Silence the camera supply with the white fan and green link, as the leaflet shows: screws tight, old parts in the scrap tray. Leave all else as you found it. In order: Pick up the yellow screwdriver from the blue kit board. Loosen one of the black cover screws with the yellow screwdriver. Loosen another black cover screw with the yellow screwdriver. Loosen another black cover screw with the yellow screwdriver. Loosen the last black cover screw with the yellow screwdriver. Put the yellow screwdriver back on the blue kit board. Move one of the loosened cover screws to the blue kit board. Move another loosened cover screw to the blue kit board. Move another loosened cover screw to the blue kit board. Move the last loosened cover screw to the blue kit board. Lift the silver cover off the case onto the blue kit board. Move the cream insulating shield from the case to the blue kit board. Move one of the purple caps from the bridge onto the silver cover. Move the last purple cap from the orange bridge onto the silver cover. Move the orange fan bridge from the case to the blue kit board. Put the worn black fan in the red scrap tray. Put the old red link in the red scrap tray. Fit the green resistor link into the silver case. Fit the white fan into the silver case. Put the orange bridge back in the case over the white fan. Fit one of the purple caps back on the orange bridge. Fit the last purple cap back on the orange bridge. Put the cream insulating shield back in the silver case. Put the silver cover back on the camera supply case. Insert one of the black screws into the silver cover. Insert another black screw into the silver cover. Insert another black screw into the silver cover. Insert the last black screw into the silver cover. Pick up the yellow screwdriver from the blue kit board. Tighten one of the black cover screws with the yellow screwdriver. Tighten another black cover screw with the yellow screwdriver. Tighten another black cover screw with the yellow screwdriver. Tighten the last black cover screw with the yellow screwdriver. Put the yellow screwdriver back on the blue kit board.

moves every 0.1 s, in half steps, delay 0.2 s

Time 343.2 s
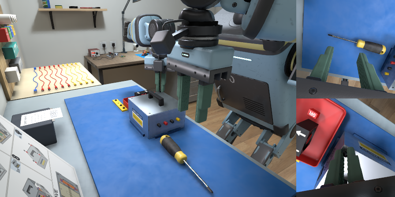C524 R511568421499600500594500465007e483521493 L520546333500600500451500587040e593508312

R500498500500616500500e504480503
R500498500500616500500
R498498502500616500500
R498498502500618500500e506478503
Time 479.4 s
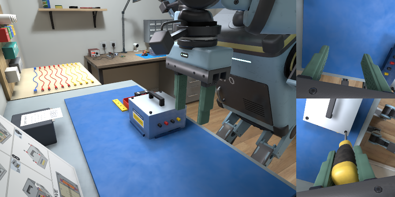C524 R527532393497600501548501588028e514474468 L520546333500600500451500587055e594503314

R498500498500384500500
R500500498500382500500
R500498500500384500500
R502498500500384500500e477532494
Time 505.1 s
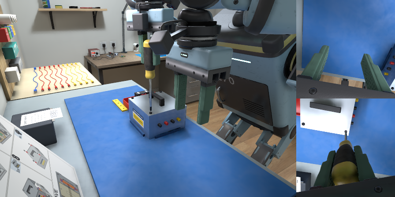C524 R501531379502600502580500440028e502503449 L520546333500600500451500587055e594503314

R500518500500508500500e496492510
R500512500500550500500
R500508498500594500500
R498508498502614500500
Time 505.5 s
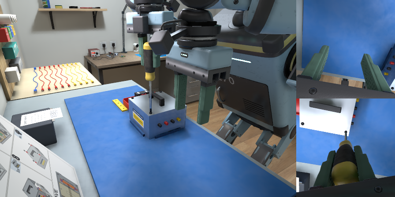C524 R501532379502600502579500438028e502502450 L520546333500600500451500587055e594503314

R498508498500618500500
R498508500500618500500e498490514
R498508500500618500500e502482512
R498508498502620500500
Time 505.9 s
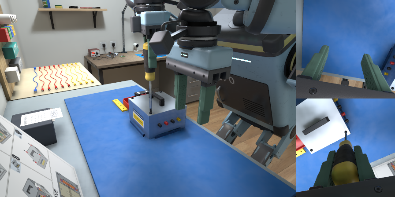C524 R501532378502600500512499401028e502501452 L520546333500600500451500587055e594503314

R500508498502620500500
R500508500502618500500
R498508500500618500500
R498510500500618500500e509480506
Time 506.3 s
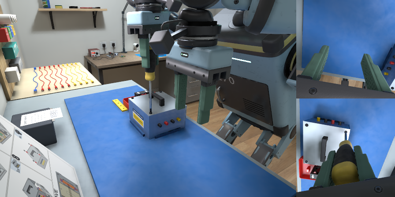C524 R501532378501600497430499429028e503497454 L520546333500600500451500587055e594503314

R498510500502620500500e513478504
R500510500502620500500e514478500
R500510500502618500500
R500510500502618500500
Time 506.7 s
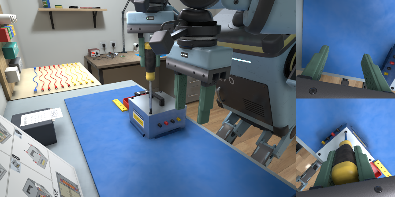C524 R501532378499600496401499510028e505492455 L520546333500600500451500587055e594503314

R500510500502618500500
R500510500502618500500
R500510500500620500500e521480493
R500510500500620500500e523480494
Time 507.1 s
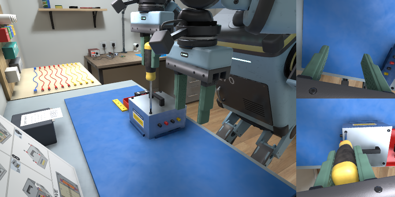C524 R501532378496600498445500584028e508488455 L520546333500600500451500587055e594503314

R500510500500618500500e522484491
R500510500502618500500e520488491
R500508500502610500500e520488491
R500500500500568500500e509494493
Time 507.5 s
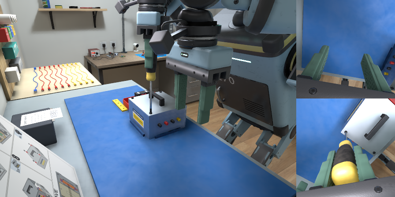C524 R501532379496600500531501595028e513483454 L520546333500600500451500587055e594503314

R500492500500518500500
R500490500500456500500e479518503
R500494500500406500500
R498500500500388498500
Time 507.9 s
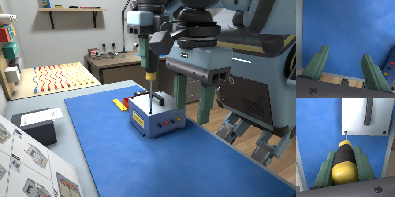C524 R501531379497600502573501568028e516482453 L520546333500600500451500587055e594503314

R498498498500384498500
R500498498500384500500
R500500500500384500500
R500500500500382500500
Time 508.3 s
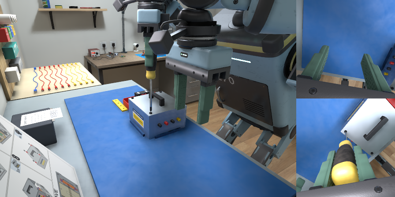C524 R501531379497600500515500599028e510487454 L520546333500600500451500587055e594503314

R500500498498382500500
R500500500500384500500e488514502
R502500500500384500500
R502498498500390498500e494510499
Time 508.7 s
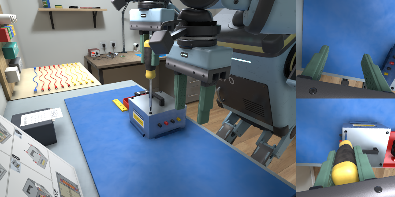C524 R501531378497600497424500565028e506492455 L520546333500600500451500587055e594503314

R500500500500396498500
R500500500500392500500
R500500500500386500500
R502500500500384500500
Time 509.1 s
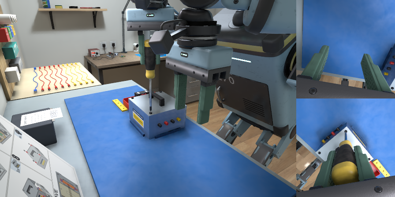C524 R501531378500600497401499487028e504494454 L520546333500600500451500587055e594503314

R502500500500384500500e499510494
R502500500500382500500
R502500500500382500500
R500500502500384500500
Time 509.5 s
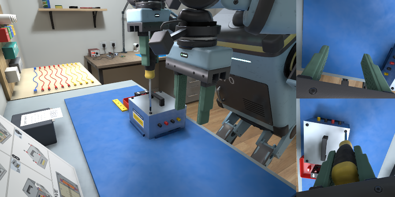C524 R501531378502600498447499415028e502498453 L520546333500600500451500587055e594503314

R498500502500384500500
R500500502500382500500
R500500500500384500500
R500500500500418500500
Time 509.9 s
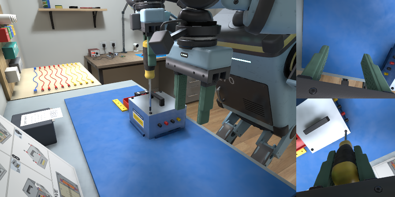C524 R501531379502600500532499405028e502501451 L520546333500600500451500587055e594503314

R500500500500466500500
hold
hold
R502510500e499494506
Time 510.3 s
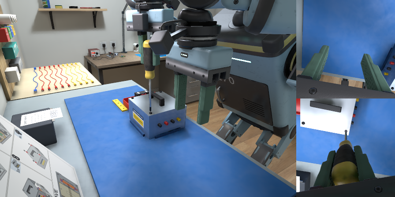C524 R501531379501600502580500440028e502503450 L520546333500600500451500587055e594503314

R502518500500506500500e498490510
R500512500500540500500e501486508
R500510498500576500500e501488506
R498510498500592500500
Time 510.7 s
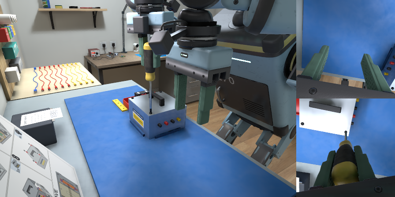C524 R501532379501600502579500438028e502502451 L520546333500600500451500587055e594503314

R498510498500596498500
R498510498500596498500
R498510498500596500500
R500510498500596500500
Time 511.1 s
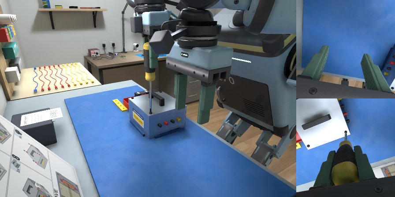C524 R501532379502600500527499404028e502499452 L520546333500600500451500587055e594503314

R498510500500596500500e501486506
R498510500502596500500e505484509
R498510500502596500500e505486507
R498510500502596500500e501496504
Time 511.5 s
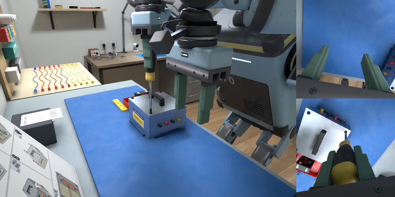C524 R501532378502600498457499410028e503496454 L520546333500600500451500587055e594503314

R498510500500596500500e501494504
R498510500500596500500
R498508500502590500500
R498508500502556498500
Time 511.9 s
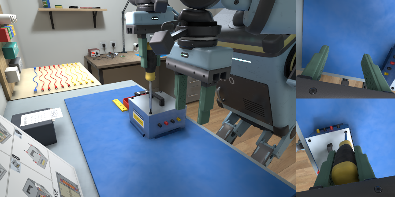C524 R501532378500600496408499461029e504494455 L520546333500600500451500587055e594503314

R500508500
R500508500500504500500
hold
hold
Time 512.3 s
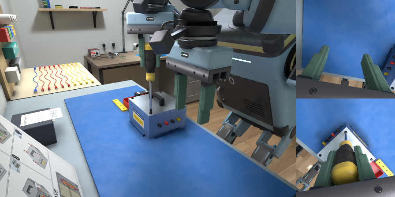C524 R501532378499600496400499502028e505492455 L520546333500600500451500587055e594503314

R498508500502544498500
R498508500502580498500
R500508500500558500500
R500508500500522500500
